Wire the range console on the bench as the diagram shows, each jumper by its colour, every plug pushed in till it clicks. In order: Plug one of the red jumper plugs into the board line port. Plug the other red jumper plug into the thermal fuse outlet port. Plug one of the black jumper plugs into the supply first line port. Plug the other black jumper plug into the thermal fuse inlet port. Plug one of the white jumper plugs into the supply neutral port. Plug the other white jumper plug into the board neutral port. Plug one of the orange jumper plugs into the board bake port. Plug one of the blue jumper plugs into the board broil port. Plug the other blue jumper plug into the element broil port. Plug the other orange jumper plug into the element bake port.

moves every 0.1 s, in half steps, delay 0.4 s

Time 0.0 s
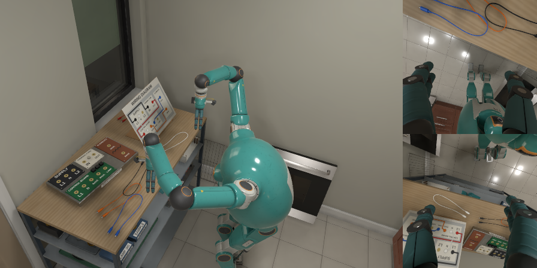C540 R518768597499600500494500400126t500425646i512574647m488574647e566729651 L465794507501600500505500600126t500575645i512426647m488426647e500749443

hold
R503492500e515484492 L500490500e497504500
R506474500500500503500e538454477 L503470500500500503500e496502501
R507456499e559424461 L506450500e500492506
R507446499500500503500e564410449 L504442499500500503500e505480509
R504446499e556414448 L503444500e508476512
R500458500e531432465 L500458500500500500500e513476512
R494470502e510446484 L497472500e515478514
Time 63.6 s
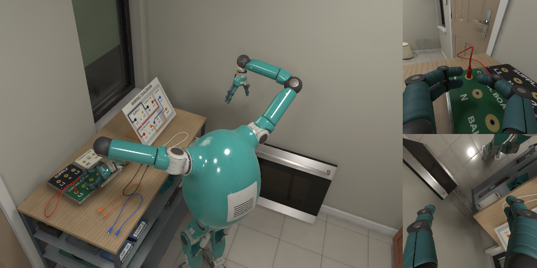C540 R574765650500600500416500446126t500425646i512574647m488574647e639720615 L374825524422524442439495579022t500520630i512481631m488481630e410754515

L459462602528486468500e506482543
L454472599530484468500e505492554
L446484590529486472500e504504565
L440494580524488476500
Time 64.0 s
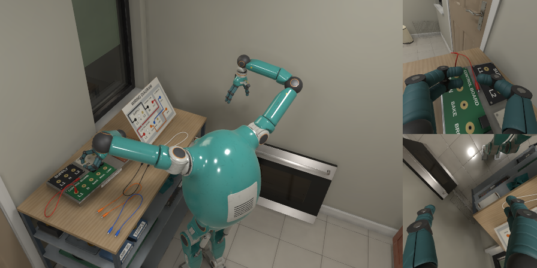C540 R575765650499600501416500446126t500425646i512574647m488574647e639720614 L372810536428544446438494578021t500520630i512481631m488482630e413740507

L451500541524490476500
L468508496527494471500
L481510466530496468500
L492514454532494467500
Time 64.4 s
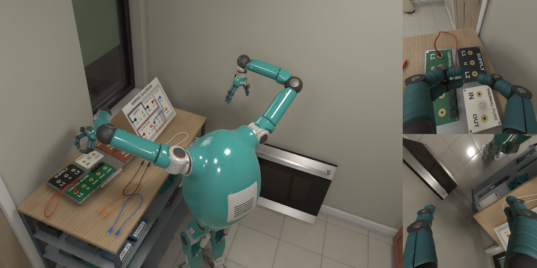C540 R575765650500600501416500446126t500425646i512574647m488574647e639720614 L361804560450572452427495568021t500520630i512481631m488482630e414738519

L499520450533494465500
L502528448535494467500
L505538442535494467500
L508546437535492467500
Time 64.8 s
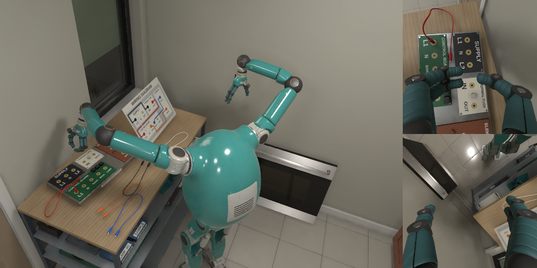C540 R575765650500600501416500446126t500425646i512574647m488574647e639719614 L355806560471590467422498563021t500520630i512481631m488482630e413741519

L511558437535492467500
L512570441535494470500
L510570457527496476500
L507560472520496483500
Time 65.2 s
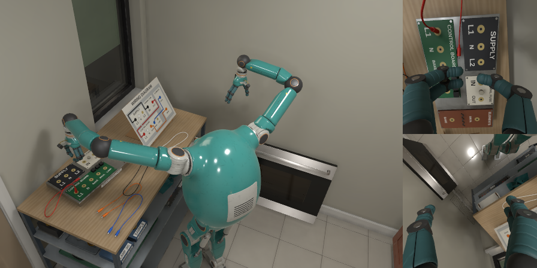C540 R575765650500600500416500446126t500425646i512574647m488574647e639719614 L357813548497600491419503559021t500520630i512481631m488482630e412744504

L505536488511498491500
L503512497
hold
L500500500500500500500
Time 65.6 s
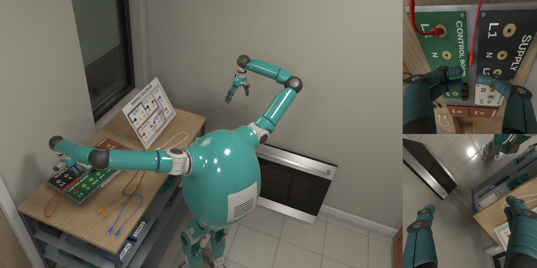C540 R574765650500600501416500446126t500425646i512574647m488574647e639719614 L359827538517598514418506556021t500520630i512481631m488482630e412751493

hold
L500504500
L497520503500504500500
L495538504498510501500
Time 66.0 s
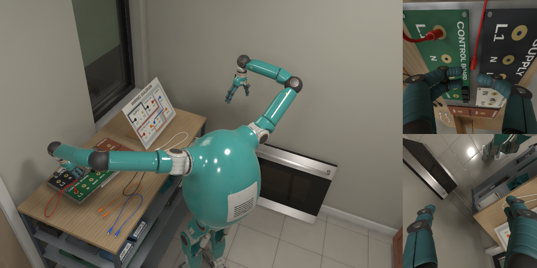C540 R575765650500600501416500446126t500425646i512574647m488574647e639719614 L360830537519597517417507556021t500520630i512481631m488482630e412753492

L495542504497508500500
L497536503500504500500
L497528500e495506515
L499522498e498504510
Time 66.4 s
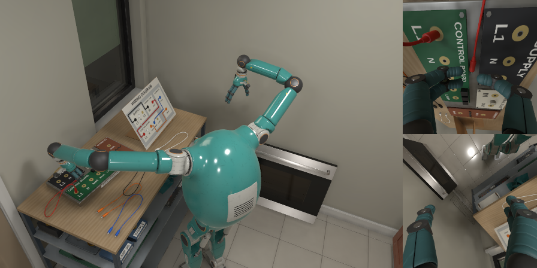C540 R575765650500600501416500446126t500425646i512574647m488574647e639719614 L359833537520597517419507558021t500520630i512481631m488482630e411754493

L500518500
Lt500500501
hold
Lt500499501m500501500
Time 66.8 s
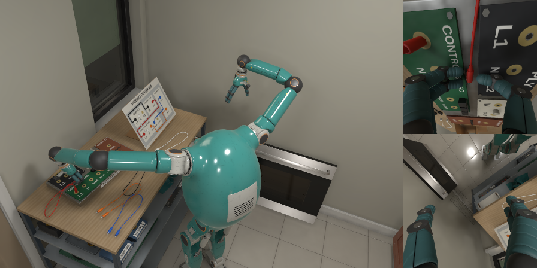C540 R575765650500600501416500446126t500425646i512574647m488574647e639720614 L359839537520597516420506560021t500520629i512482629m488482630e410757497

L500516497t500496499i500503501m500504499
Lt500490496i500507498m500509496
Lt500485492i500512496m500513493
Lt500486493i500512497m500512494
Lt500490496
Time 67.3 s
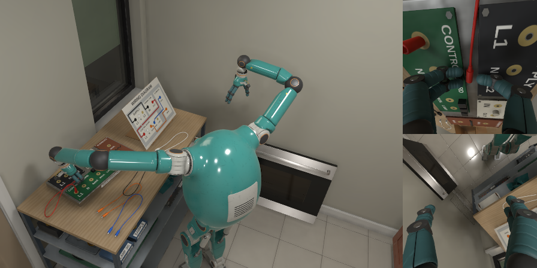C540 R575765650500600500416500446126t500425646i512574647m488574647e639719614 L359839538519597516420506560020t500519628i512481628m488482630e410757497

Lt500494499i500510498m500505499
Lt500497502i500509499m500504500
Lt500496502i500509499m500505500
Lt500495501i500510498m500506499
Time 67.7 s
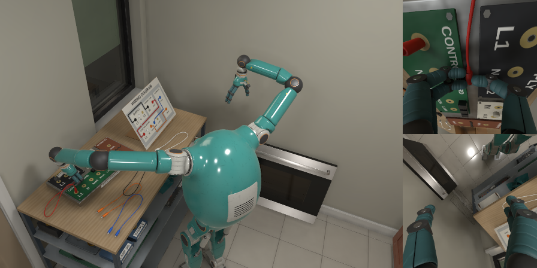C540 R575765650500600500416500446126t500425646i512574647m488574647e639719614 L359840537519597516420506560004t500510624i512486626m488490626e410758497

L498510501t500495500i500511497m500507498
L494486500t500500501i500507498m500502500
L489454496t500509505i500498501m500493503
L478430484500504506500t500516507i500489504m500486504
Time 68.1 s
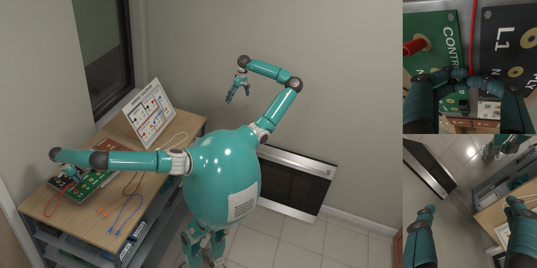C540 R575765650500600500416500446126t500425646i512574647m488574647e639719614 L359840537519597516420506560000t500504622i512489627m488495626e410757497

L468424470499510514500t500515507i500488504m500486504
L458440455500516521500t500509502
L447462443501520528500t500504500
L443490435504522531500i500498500
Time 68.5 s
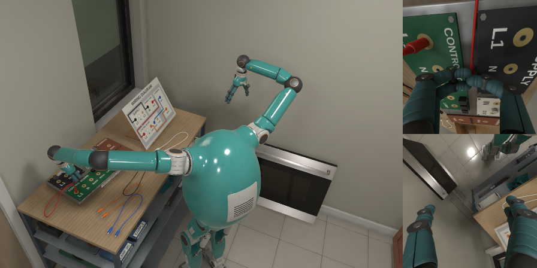C540 R574765650500600500416500446126t500425646i512574647m488574647e639720615 L358835537520597515421507560000t500505624i512494627m488495627e410756497

L445512434505520533500
L454536439505516530500
L465552448506514522500
L475556463502508511500
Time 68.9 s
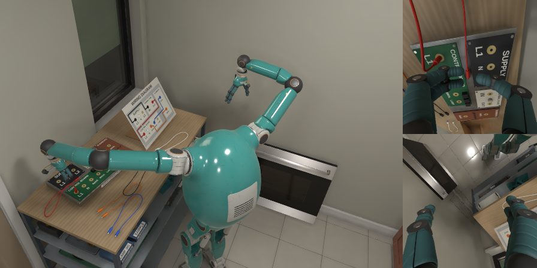C540 R575765650500600501416500446126t500425646i512574647m488574647e639719614 L348822527506599514428494569020t500519630i512482631m488482631e413751491

L487550479
L496530490
hold
hold
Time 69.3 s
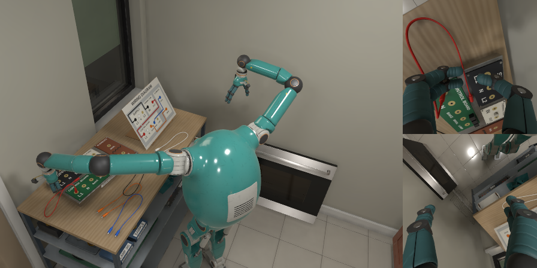C540 R575765650500600501416500446126t500425646i512574647m488574647e639719614 L338829514488597519440478577021t500520629i512481631m488482631e414752484

hold
hold
hold
hold
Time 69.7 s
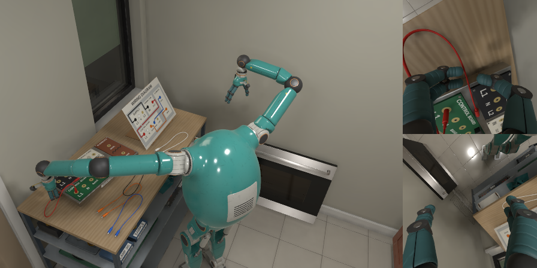C540 R574765650500600501416500446126t500425646i512574647m488574647e639719614 L336835511486597519442477578021t500520630i512481631m488482631e413755484

L500502503
hold
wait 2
L502512496501500502500
L503526495
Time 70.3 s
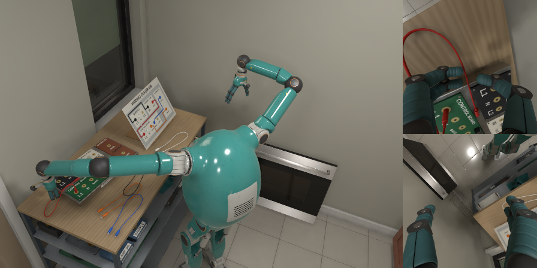C540 R575765650500600501416500446126t500425646i512574647m488574647e639719614 L336836511486597519441477578021t500520630i512481631m488482631e413755485

L503534495
L502534496
L500528497
L502522499501498502500
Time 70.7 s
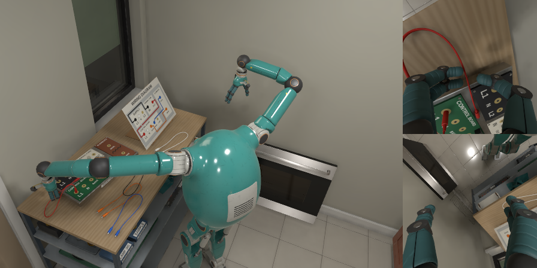C540 R575765650500600501416500446126t500425646i512574647m488574647e639719614 L336837511486597519442476578021t500520630i512481631m488482631e413756484

L500512500
L499504498500500500500
hold
hold
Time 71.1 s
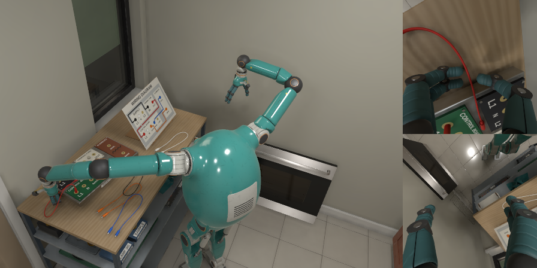C540 R574765650500600501416500446126t500425646i512574647m488574647e639719614 L337844510485597519441476577021t500520630i512481631m488482631e413758485

Lt500495500i500504500m500505500
Lt500494500i500505500
Li500505500m500505500
Lt500496500i500505500m500505500
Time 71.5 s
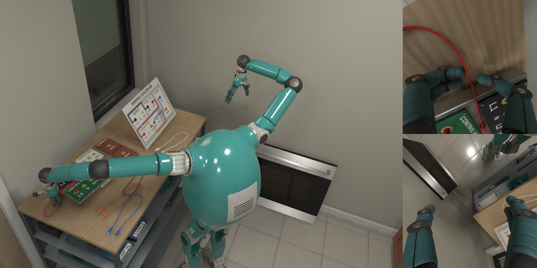C540 R574765650500600501416500446126t500425646i512574647m488574647e639719614 L336845510485597520441475577021t500520630i512481631m488482631e413759485

Lt500497500i500505500m500505500
Lt500497500i500505500m500505500
Lt500496500i500505500m500506500
Lt500496500i500505500m500506500
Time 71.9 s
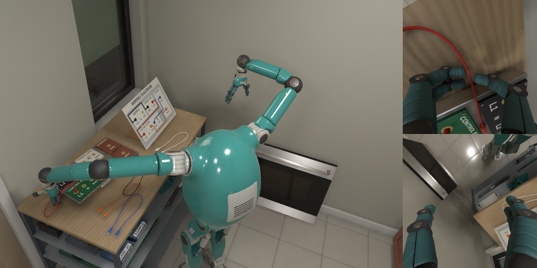C540 R575765650500600501416500446126t500425646i512574647m488574647e639719614 L336845510485597520441475577011t500514630i512486631m488487631e413759485

Lt500496500i500505500m500506500
Lt500495499i500506499m500506499
Lt500497499i500506499
Lt500499499i500502499m500502499
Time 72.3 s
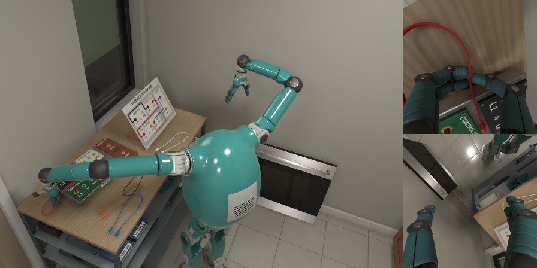C540 R575765650500600501416500446126t500425646i512574647m488574647e639719614 L336845510485597520441475577001t500511630i512492631m488493631e413759485

Lt500495497i500505497m500504497
Lt500491494i500508495m500507495
Lt500489493i500509494m500509494
Lm500508495
